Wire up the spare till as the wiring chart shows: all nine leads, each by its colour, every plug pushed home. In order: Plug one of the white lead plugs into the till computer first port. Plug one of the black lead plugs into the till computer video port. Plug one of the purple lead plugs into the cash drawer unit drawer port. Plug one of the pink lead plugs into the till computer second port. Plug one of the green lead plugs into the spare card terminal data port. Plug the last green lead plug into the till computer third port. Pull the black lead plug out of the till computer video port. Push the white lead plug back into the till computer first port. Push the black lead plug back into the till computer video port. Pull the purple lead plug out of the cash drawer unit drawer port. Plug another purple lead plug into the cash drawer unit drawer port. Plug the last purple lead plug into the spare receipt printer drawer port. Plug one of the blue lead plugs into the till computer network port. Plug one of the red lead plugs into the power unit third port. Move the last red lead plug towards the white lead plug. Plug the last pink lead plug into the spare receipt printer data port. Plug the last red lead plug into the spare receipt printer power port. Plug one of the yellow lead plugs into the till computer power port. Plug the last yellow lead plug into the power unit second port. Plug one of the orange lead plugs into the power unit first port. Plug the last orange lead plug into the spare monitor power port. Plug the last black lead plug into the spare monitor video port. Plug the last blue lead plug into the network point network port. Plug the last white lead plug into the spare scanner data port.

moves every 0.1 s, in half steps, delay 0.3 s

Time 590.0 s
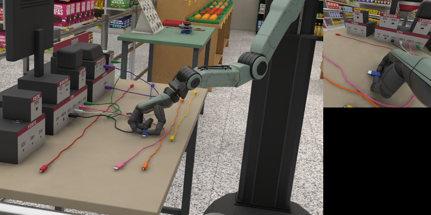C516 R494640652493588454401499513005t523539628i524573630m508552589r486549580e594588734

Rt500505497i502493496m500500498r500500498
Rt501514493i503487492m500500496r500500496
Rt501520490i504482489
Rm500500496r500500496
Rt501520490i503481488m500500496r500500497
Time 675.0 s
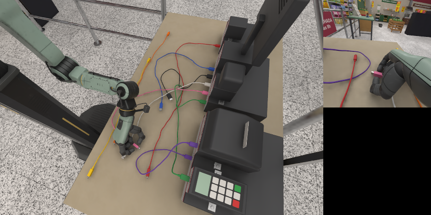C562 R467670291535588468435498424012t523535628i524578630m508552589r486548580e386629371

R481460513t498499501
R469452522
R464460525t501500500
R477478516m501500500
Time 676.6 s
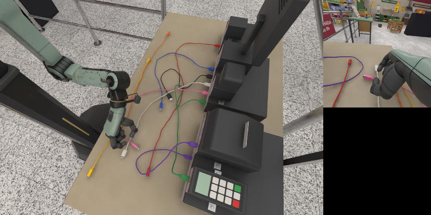C562 R460660295535588469435499424013t522534629i523579630m508553590r486548580e380631374

R523528480500504500500
R521534483500504500500
R511534491500504500500
R506528496
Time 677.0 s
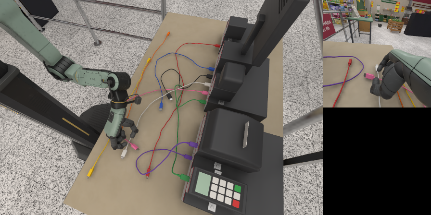C562 R461662294535588469435499424013t522534629i523579630m508553590r486548580e382631373

R502522500i500501501
R500522502
hold
Ri499503505
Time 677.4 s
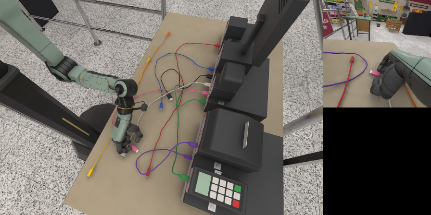C562 R464668292534588467433498426012t522534629i524577628m508553590r486548580e385630371

Ri498504506
R500514504t500501500i498503505
R493492509t500502499i499502503m500500499
R483470515t500501500i499502503
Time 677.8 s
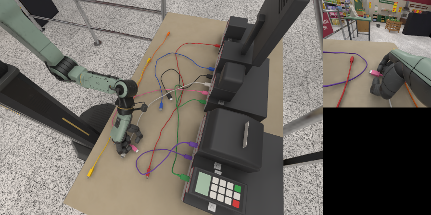C562 R464668291534588466433498426012t522534629i524576627m508553590r486548580e385630372

R471458522
R466458526t500499500
R475476518i500500499m500500501
hold
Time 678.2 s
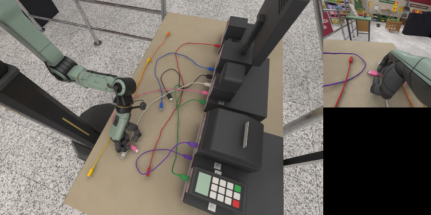C562 R463665293534588467433498426011t522535629i523578631m508553589r486548580e384631372

hold
hold
hold
hold
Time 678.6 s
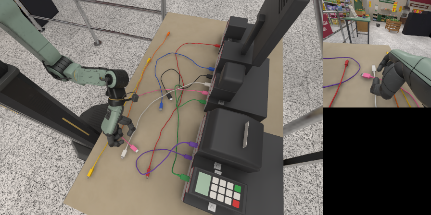C562 R458659297534588468433499426012t522535629i523578630m508553590r486548580e379632375

R513506483500504500500
R528514468500506500500
R530520466500506500500
R524524470500506500500
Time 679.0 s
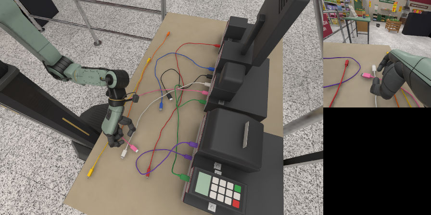C562 R458659297534588468433499426012t522534629i523579630m508553590r486548580e380631374

R515526481500504500500
R509526489
R506524496
R500520500
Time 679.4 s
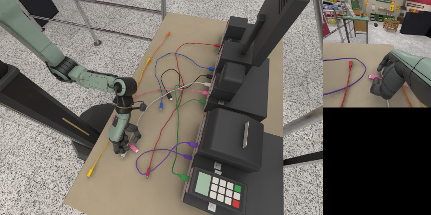C562 R464664290532588466429498429012t522534629i523579630m508553590r486548580e387629370

R492512507
R485510511500502500500
R487512509
R494512506i499500501
